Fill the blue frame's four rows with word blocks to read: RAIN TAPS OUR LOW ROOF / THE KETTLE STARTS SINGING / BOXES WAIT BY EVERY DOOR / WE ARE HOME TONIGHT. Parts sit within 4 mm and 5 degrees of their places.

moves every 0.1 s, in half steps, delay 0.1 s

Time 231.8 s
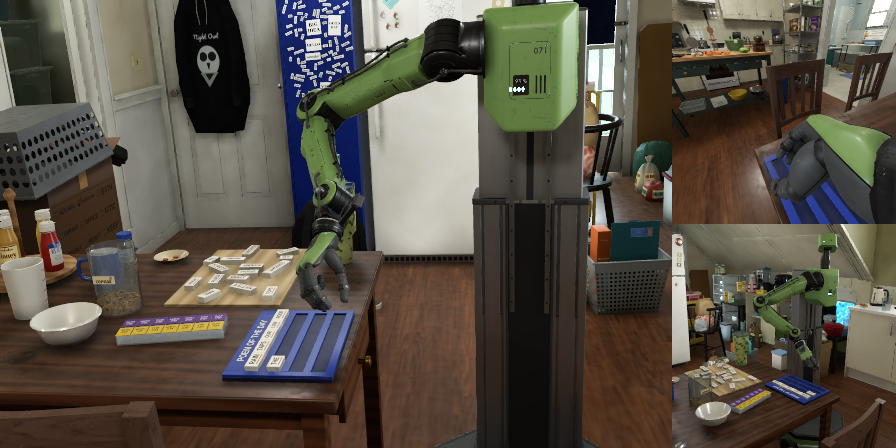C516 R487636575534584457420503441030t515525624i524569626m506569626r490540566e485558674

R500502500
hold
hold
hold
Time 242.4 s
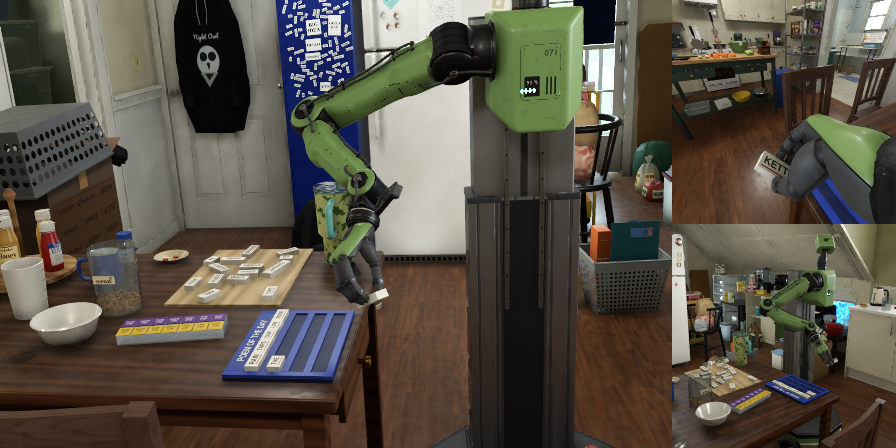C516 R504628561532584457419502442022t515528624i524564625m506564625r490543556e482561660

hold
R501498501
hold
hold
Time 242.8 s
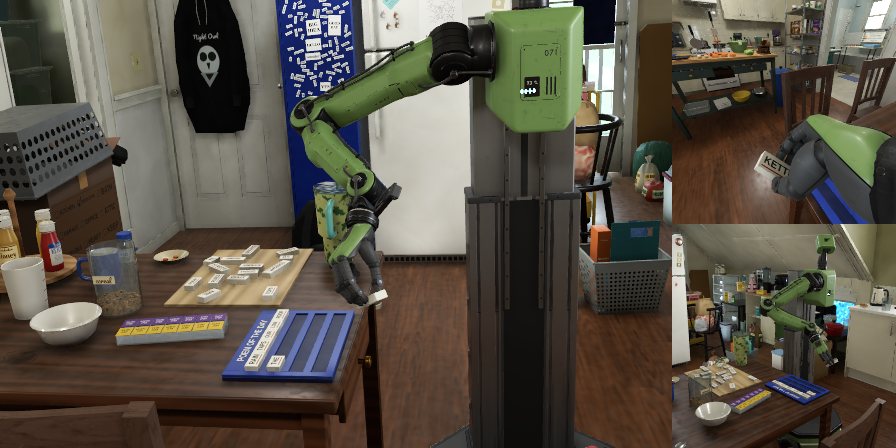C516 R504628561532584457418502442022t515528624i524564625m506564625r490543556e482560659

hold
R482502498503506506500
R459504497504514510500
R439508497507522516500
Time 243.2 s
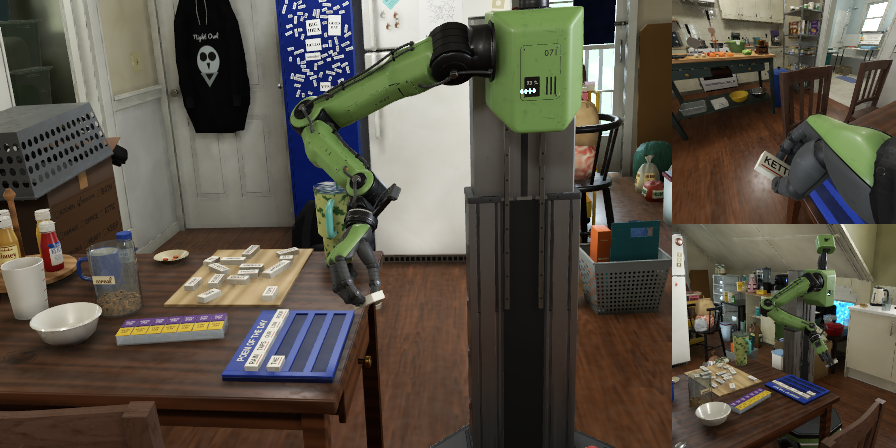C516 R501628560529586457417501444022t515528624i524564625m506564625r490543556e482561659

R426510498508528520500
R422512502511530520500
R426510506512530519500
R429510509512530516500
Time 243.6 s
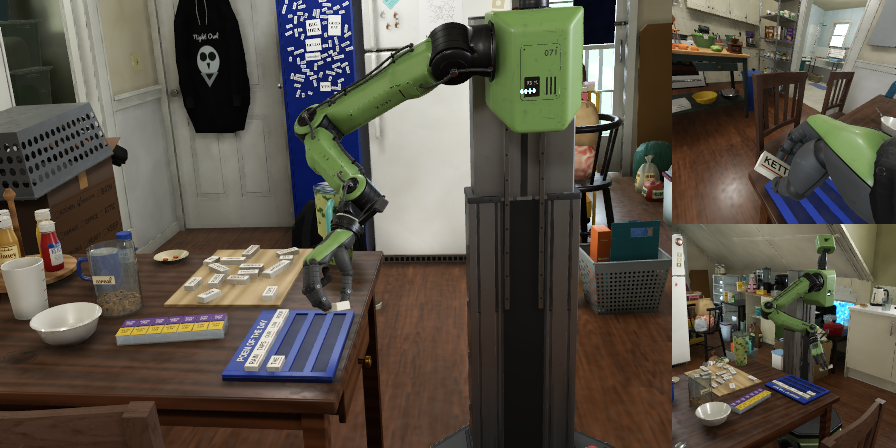C516 R486631561510591459408492461022t515528624i524564625m506564625r490543556e484565658

R432512512514532515500
R436514516515532513500
R441514522517532512500
R447514525517532509500
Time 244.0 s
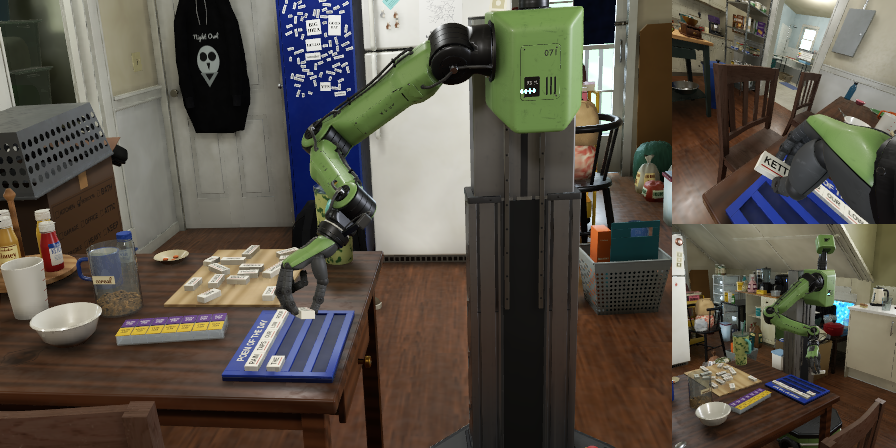C516 R472634564493595468403486481022t515528624i524564625m506564625r490543556e487573656

R454518527520532506500
R461524529520530503500
R467528532520530501500
R475536535521530496500
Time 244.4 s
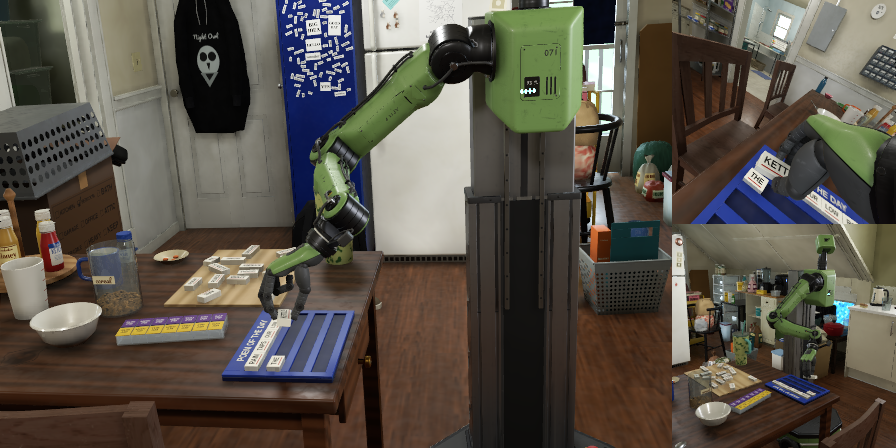C516 R462639570484597484401484500022t515528624i524564625m506564625r490543556e492580652

R483546532521528494500
R494550525516522491500
R498550518510514490500
R501540513504506493500
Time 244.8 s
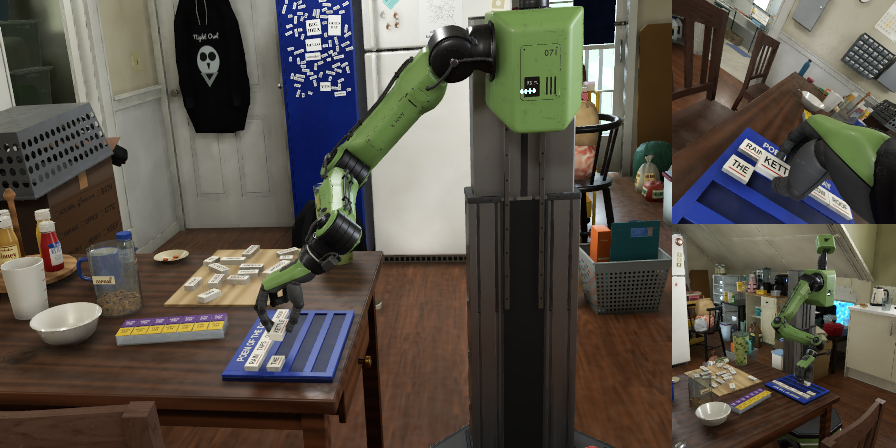C516 R460648577488599499402488516022t515528624i524564625m506564625r490543556e497587646

R501530507502502496500
R501516501
hold
R501498499500500500500
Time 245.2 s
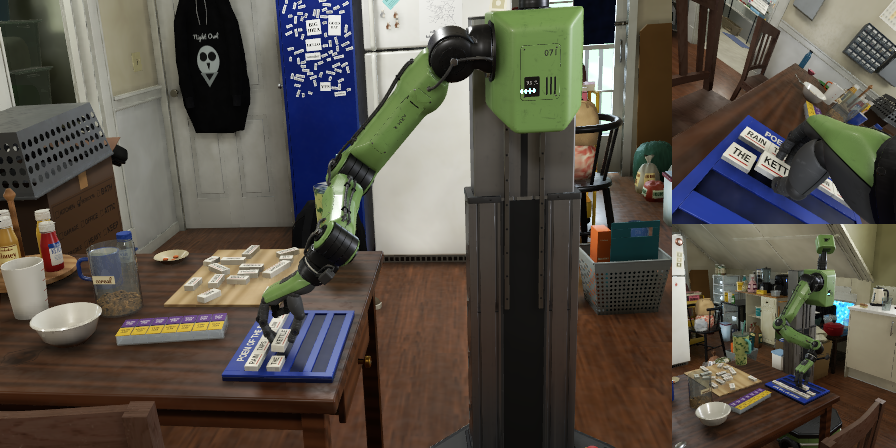C516 R460654578491600501402491518022t515528624i524564625m506564625r490543556e500590645

hold
hold
R499508501499500499500
R499516501496502498500
R499518501
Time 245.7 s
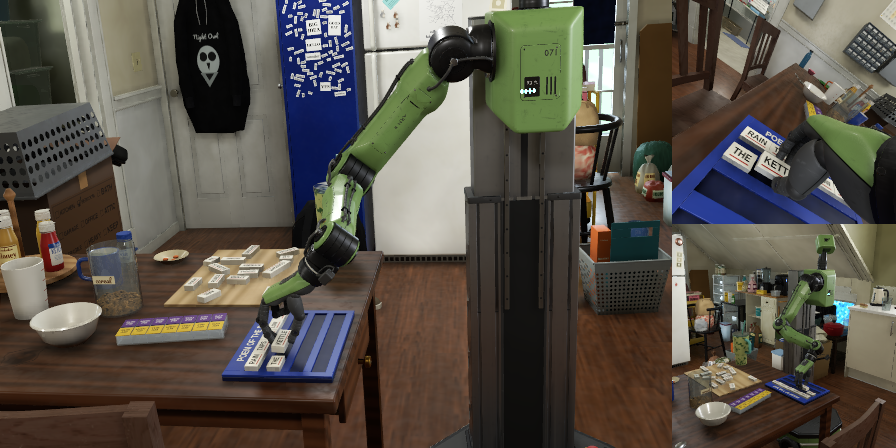C516 R460655578492600500402492518022t515528624i524564625m506564625r490543556e500590645

R499516501499500499500
R500512500
hold
R501502499500500500500
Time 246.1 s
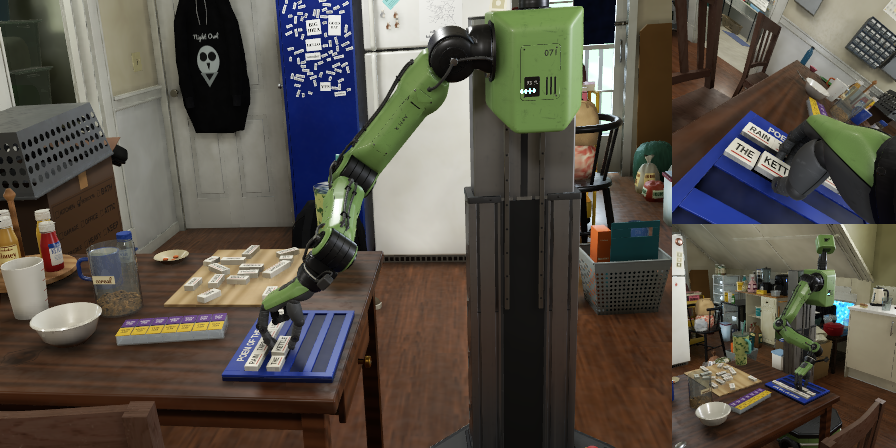C516 R460658578493600499402493518022t515528624i524564625m506564625r490543556e501591645

hold
R503502500
R503502500500500500500t500513497i500494499r500501500
R504500499
R502500496
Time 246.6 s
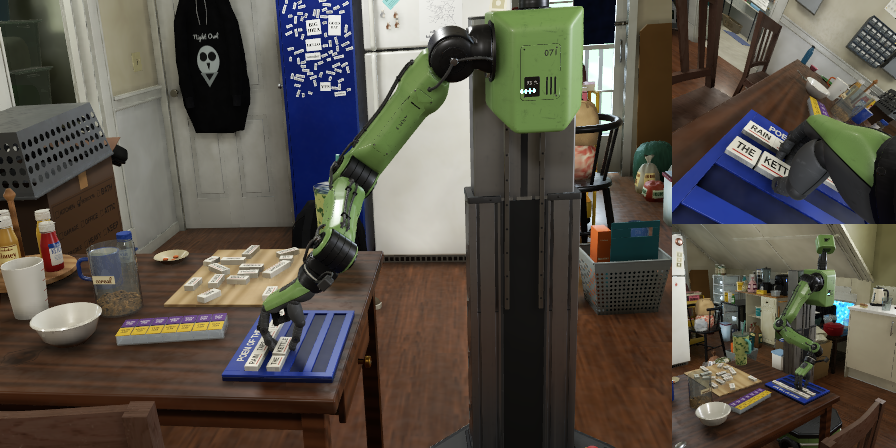C516 R460658578493600499402493518022t514528624i524564626m506564625r490543556e501591645

R500502494500500500500
hold
R500502497500500500500
R501500499
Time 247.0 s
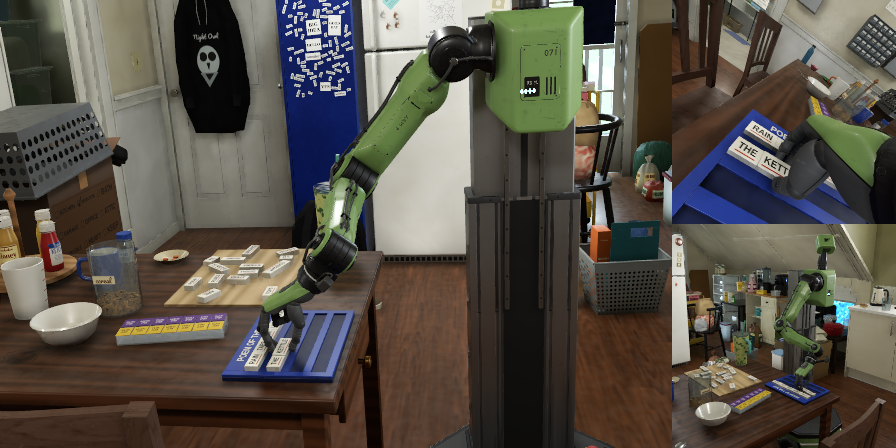C516 R460658577494600499402494519022t514528624i525564626m506565625r490543556e502592644

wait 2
Rt501509498i499495498m500495498
Rt500503499i500498499m500498499
Rt500499500i500501500m500501500
Rt500498500i500502500m500502500
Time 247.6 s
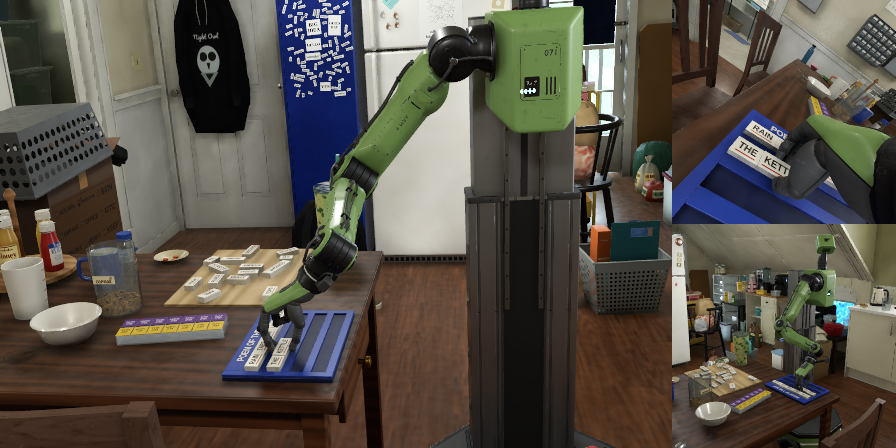C516 R460658577494600499402494519023t514527624i525565626m506565625r490543556e502592644

Rt500497500i500503500m500503500
Rt500496500i500503500m500503500
hold
Rt500497500
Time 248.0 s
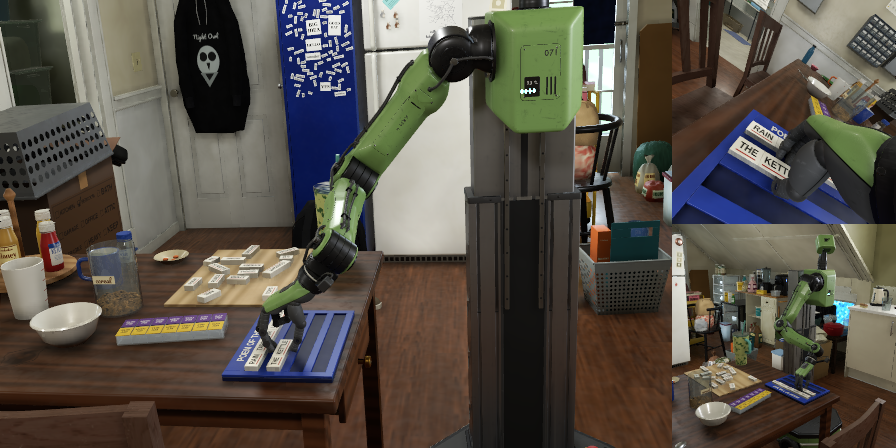C516 R460658577494600499402494518029t514524624i525568626m506569625r490543556e502592644

Rm500501500
Rt500498500
hold
Rm500501500
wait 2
R500496500m500502500
R500488500
R500478500500500503500t500502500i500502500m500501500r500499501
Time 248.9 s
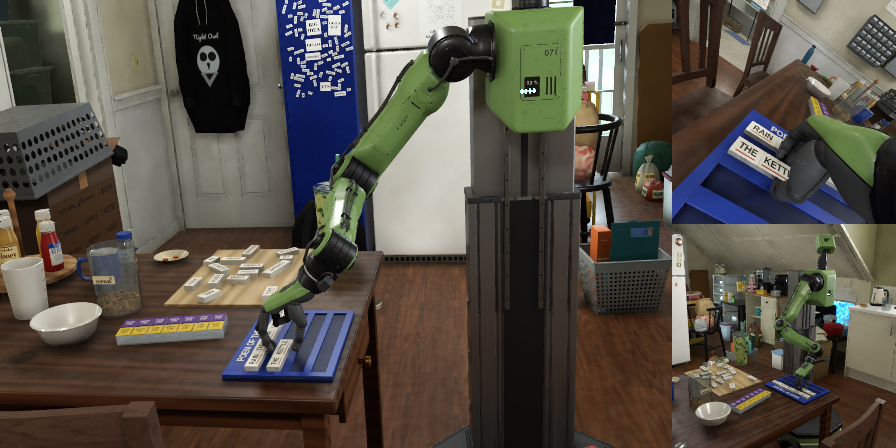C516 R460657577493600499402493518033t514522624i525569626m506571625r490543556e501591644

R500470500501500504500t501502500i499501500m500499500r500499505
R503458500501500507500r500499505
R503452500503500509500r500499505
R500466500r500499505
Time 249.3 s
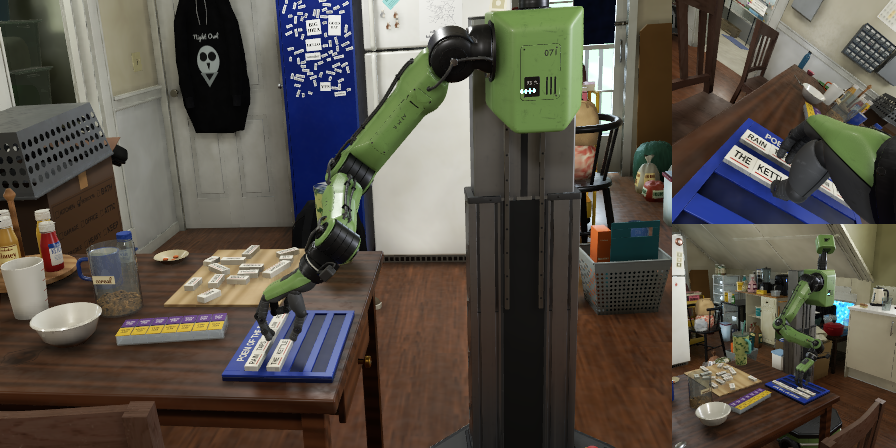C516 R460651577489599500402490518032t515524624i524570626m506570625r490542561e500590645

R500488500r500499504
Rr500499503
hold
R504498496t500496500i500504499m500504500
R523496484497498497500t500487500i500513499m500513500
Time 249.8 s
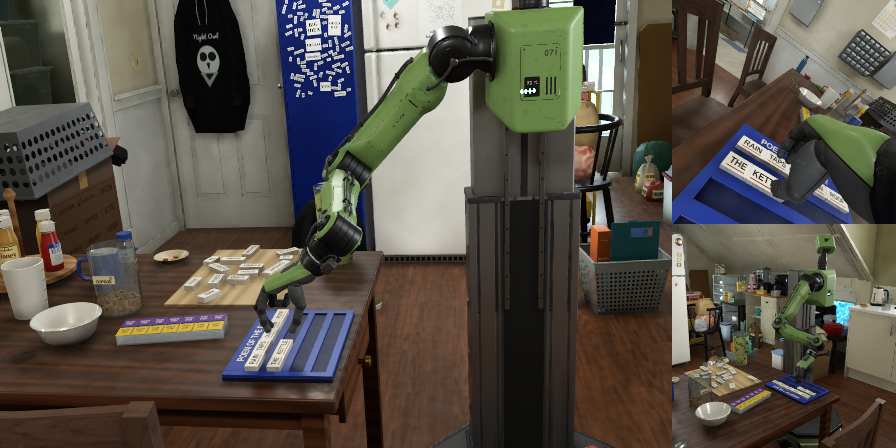C516 R460648577488599500402488518031t515524624i524570626m506570625r490541566e498588646

R545492466495492491500t500480500i500520500m500520500
R568486450492488488500t500482500i500518500m500518500
R582480439489484486500
R591474436488484484500
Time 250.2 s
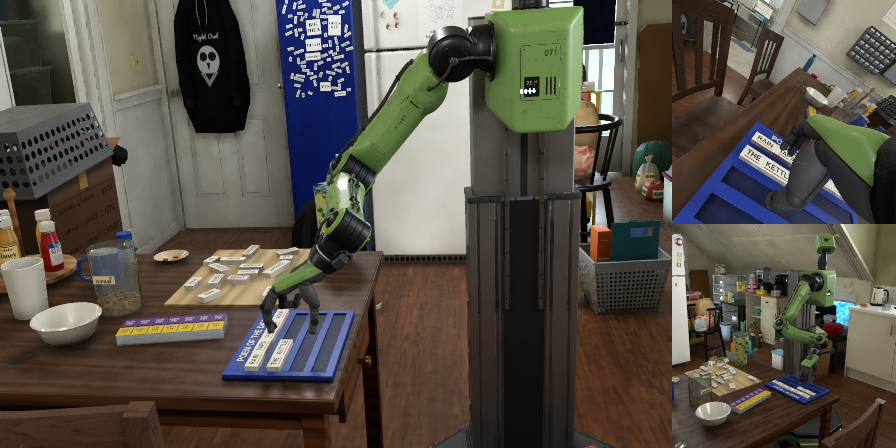C516 R468646571493600497401494514069t514505624i524589626m506589625r490540566e501591644

R591468436488482484500
R590460438486482485500
R590456440485482487500
R589450443485482487500
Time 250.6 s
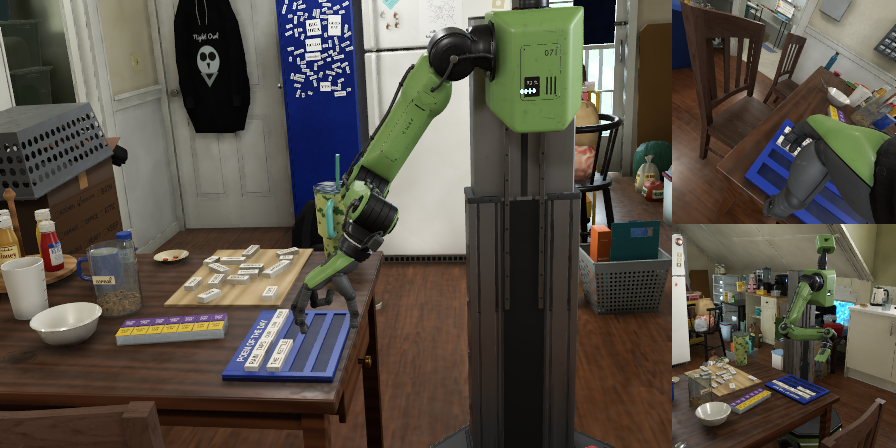C516 R487640558504599488400505502077t514501624i524593625m506593625r490540566e508597638

R589448446485480487500
R588442450483480488500
R586436454483480488500
R585432459482480490500
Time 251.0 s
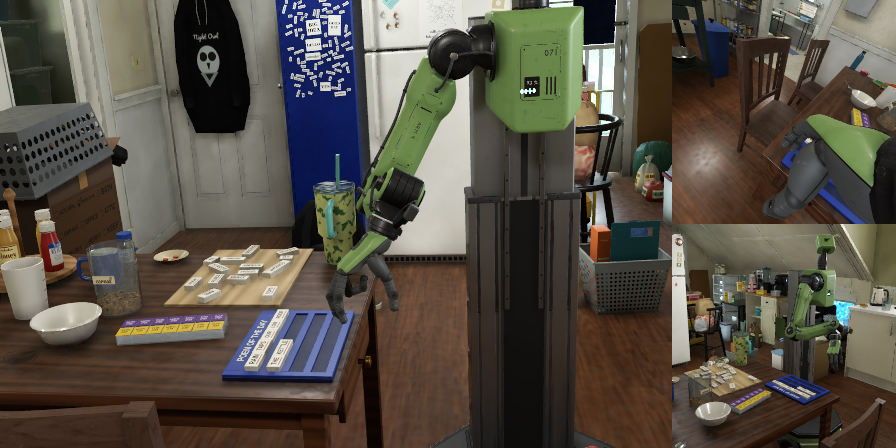C516 R505629547516596478402513487077t514501624i524593625m506593625r490540566e516602632

R583428463482480490500
R582424467480480491500
R579420473479480492500
R578418478478480491500
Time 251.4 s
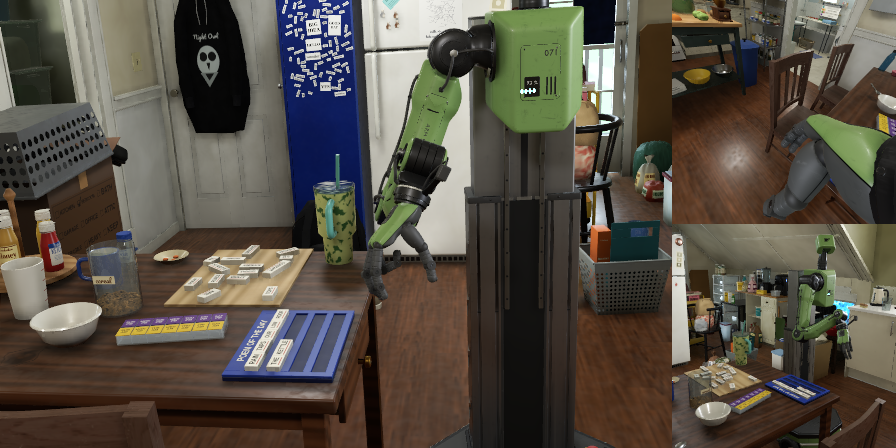C516 R522614539526591469406517472077t514501624i524593625m506593625r490540566e526606624

R574418485478480494500
R561428489480482494500
R547444494486486497500
R526470498492492497500
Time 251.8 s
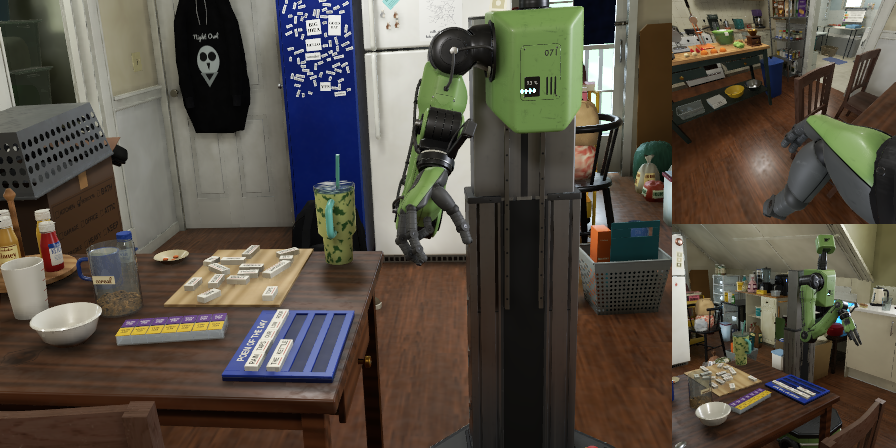C516 R537597535535585460411516456077t514501624i524593625m506593625r490540566e535607616

R510488499
hold
hold
hold
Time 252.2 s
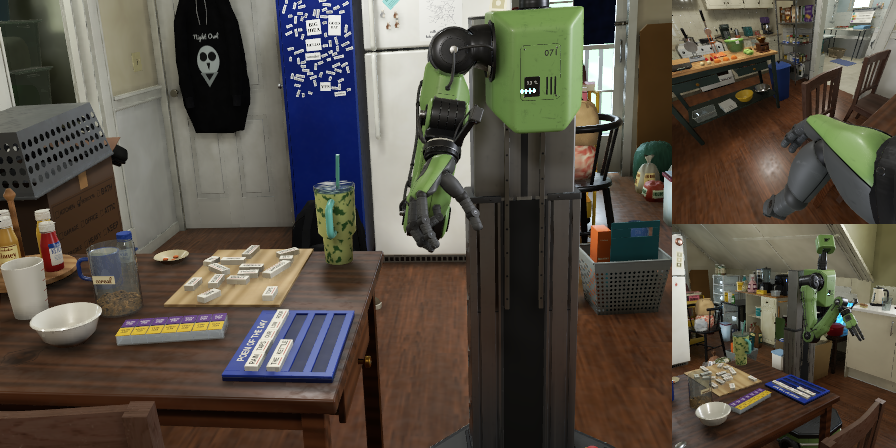C516 R540593535537583458413515453077t515501624i524593625m506593625r490540566e538607614

hold
R500502500
hold
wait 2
B496500496
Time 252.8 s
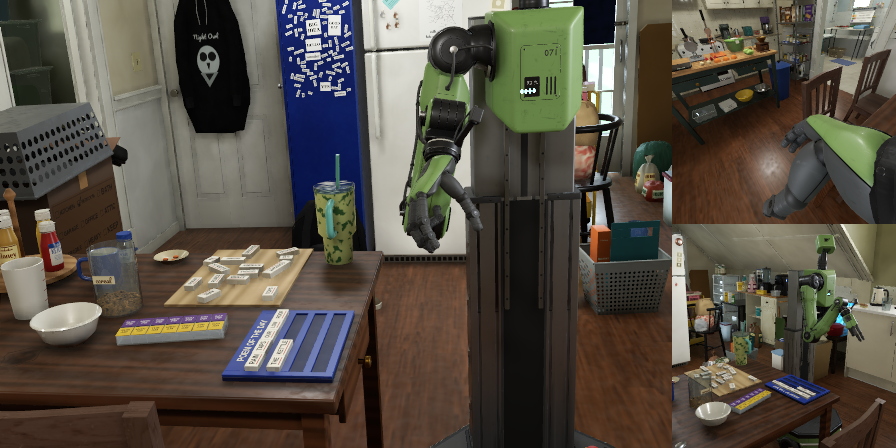C516 R540593535537583458413515453077t515501624i524593625m506593625r490540566e538607614

B486500484
B471501466
B456502449
R499496513 B445503437
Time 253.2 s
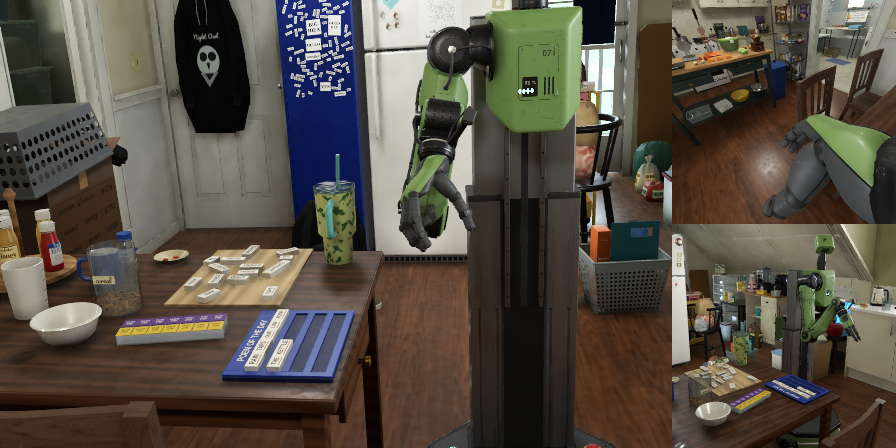C516 R536594542535583457411515457077t515501624i524593625m506593625r490540566e537607622

B440504431
R502498504500500500500 B439504430
B443503436
B452502447
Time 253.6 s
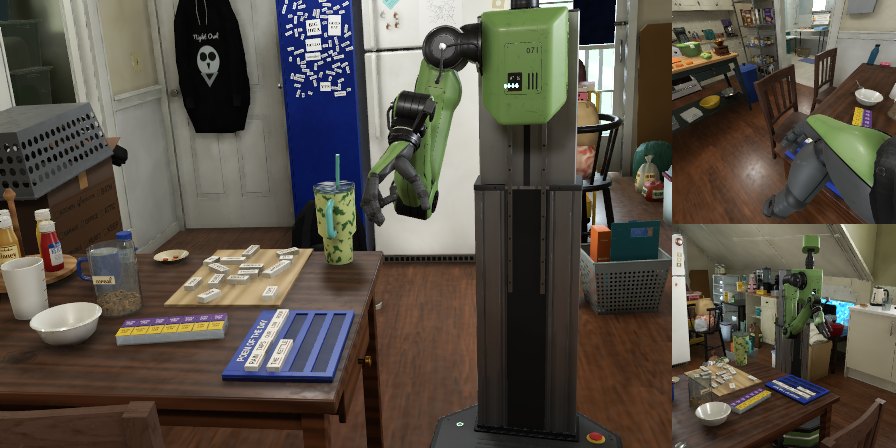C516 R520593586525583450404515477077t515501624i524593625m506593625r490540566e538607666

B465502459
B480501476
R497504492 B493500494
R498504490 B498500506
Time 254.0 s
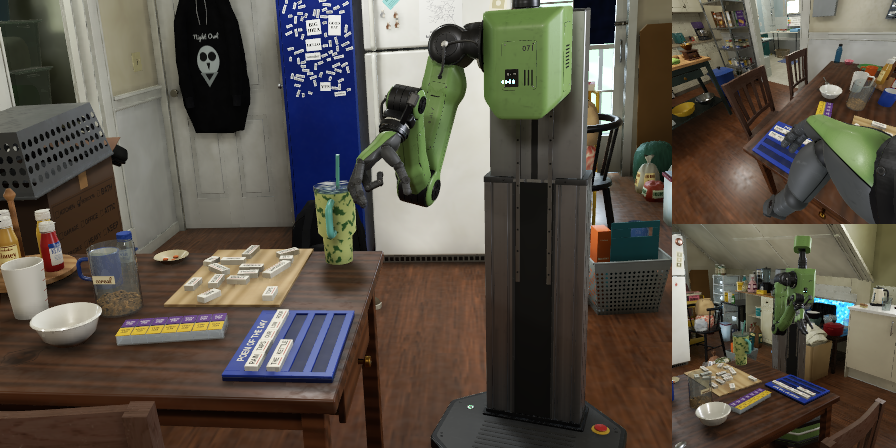C516 R516593608520583447402515487077t515501624i524593625m506593625r490540566e541607681

B495500510
B490500514
B485500519
B481500525
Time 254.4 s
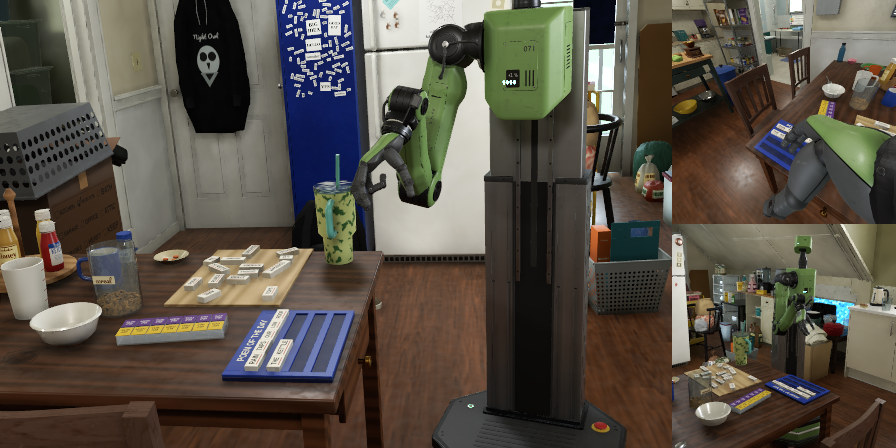C516 R518593605521583448402515484077t515501624i524593625m506593625r490540566e542607681

R501500498 B478500530
B475500535
R501500498 B471499540
R502498501 B468499545
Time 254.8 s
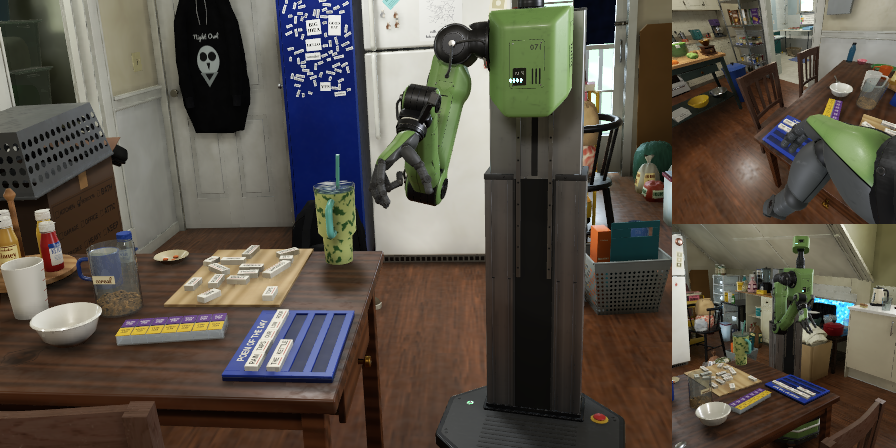C516 R531593607526583450404515475077t515501624i524593625m506593625r490540566e548607684

B465499549
B462498553
B458498558
B455498562
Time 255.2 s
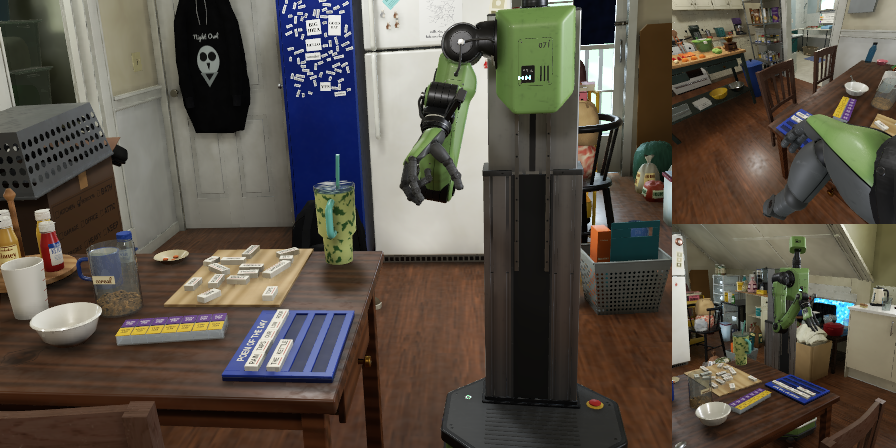C516 R546593609532583454408515464077t515501624i524593625m506593625r490540566e554607688

B453497564
B450497570
R501500499 B448496572
B445496575
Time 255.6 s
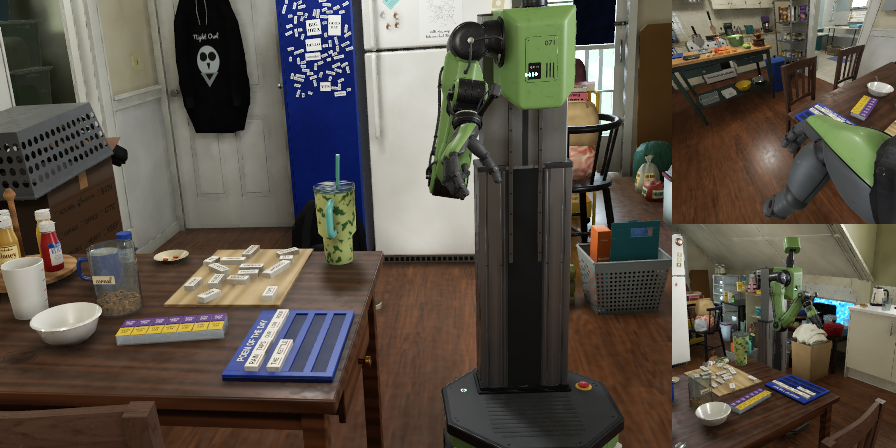C516 R569593617540583460416515448077t515501624i524593625m506593625r490540566e562607695

B443495578
B441495579
B439495581
B438495582
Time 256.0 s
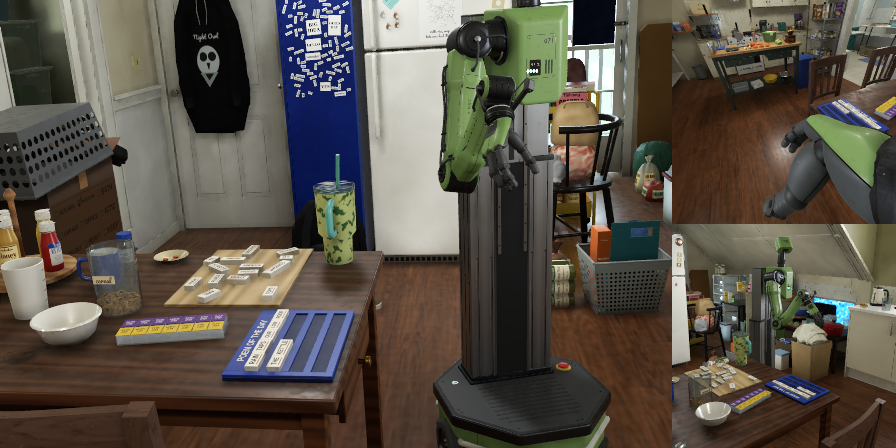C516 R595593631548583470430515431077t515501624i524593625m506593625r490540566e571607706

B436494585
B435494587
B434494587
B434494587
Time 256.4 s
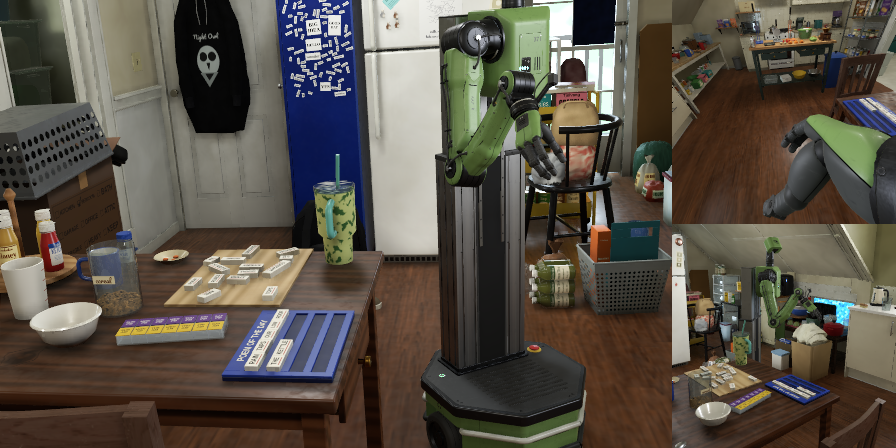C516 R618593653553583483449516416077t515501624i524593625m506593625r490540566e577607720

B433494590
B432494590
B432494590
B432493591
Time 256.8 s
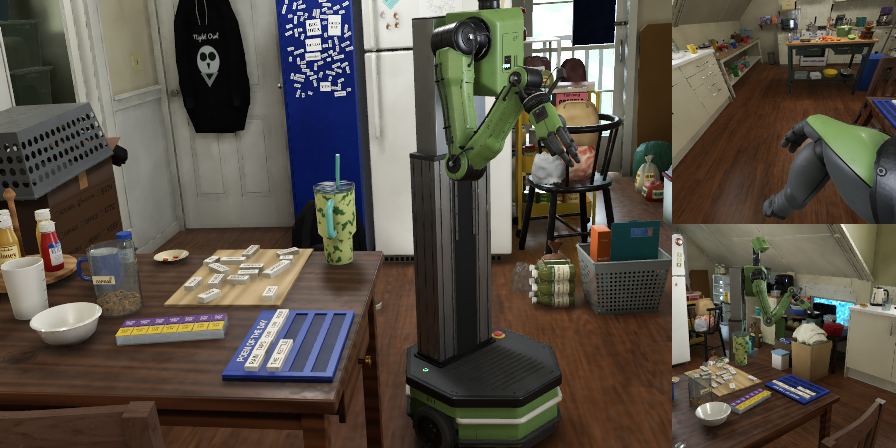C516 R638593686556583499475515404077t515501624i524593625m506593625r490540566e579607740

B432493591
R500500500500498500500 B432493589
B433494586
B434494587
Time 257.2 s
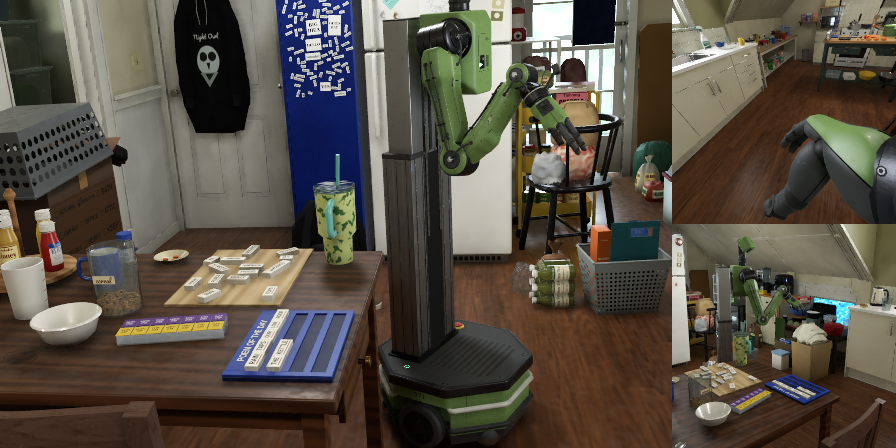C516 R647593720554583514502515401077t515501624i524593625m506593625r490540566e576607757

B435494586
B436494585
B438494582
B439494579
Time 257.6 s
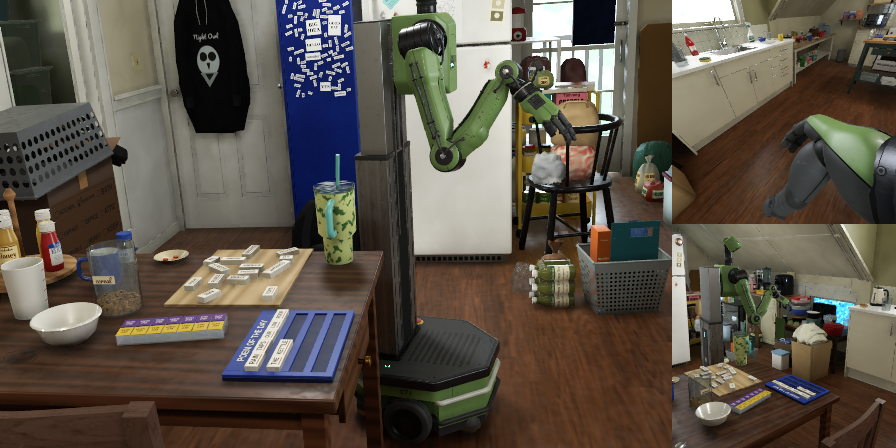C516 R647593750550583525524515404077t515501624i524593625m506593625r490540566e571607768

B441495576
B443495572
B445496569
B447496567
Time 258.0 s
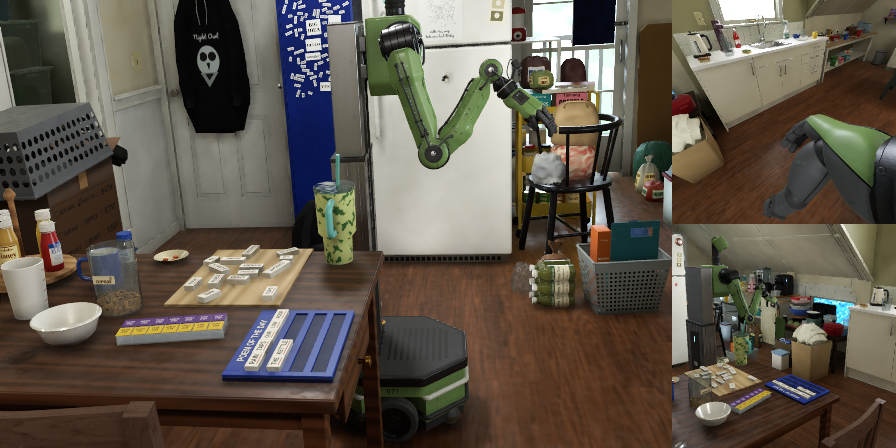C516 R641593780543583536546515412077t515501624i524593625m506593625r490540566e563607780

B449496563
B452497560
B455497554
R501500497 B458497552
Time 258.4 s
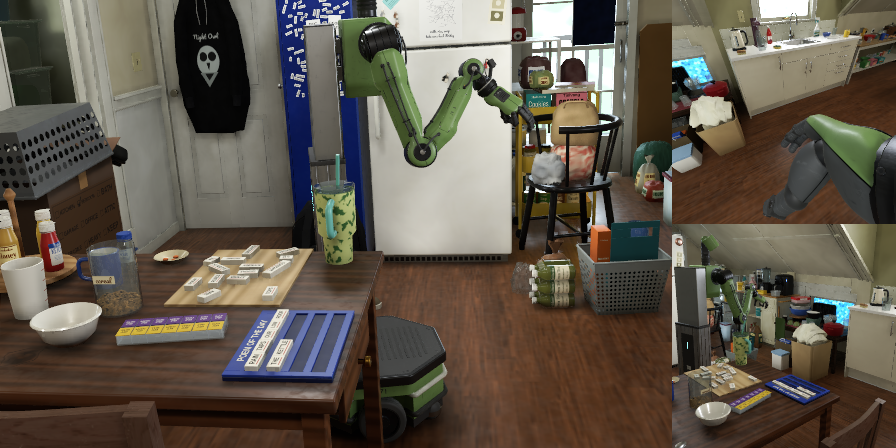C516 R628593807534583545564515424077t515501624i524593625m506593625r490540566e551607790

B461498548
R502500499500500500500 B464498542
B467499538
B470499535
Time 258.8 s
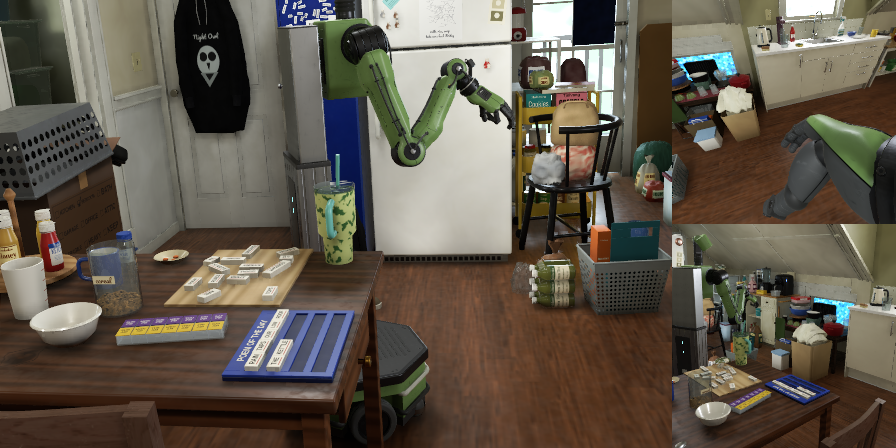C516 R618593821527583549573515434077t515501624i524593625m506593625r490540566e544607793

R500502500 B474499530
B477499526
B481500521
R502500499 B484500517
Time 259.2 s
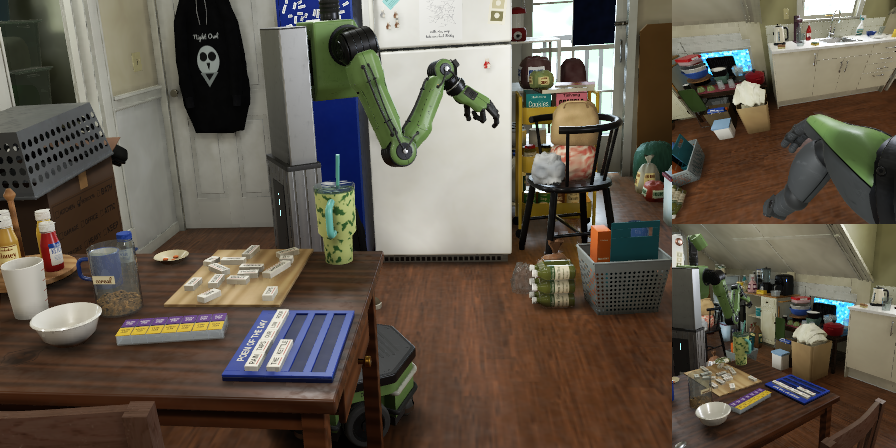C516 R608593831522583551580515442077t515501624i524593625m506593625r490540566e538607796

R501500497500502500500 B488500514
R502500499 B492500512
B495500508
hold
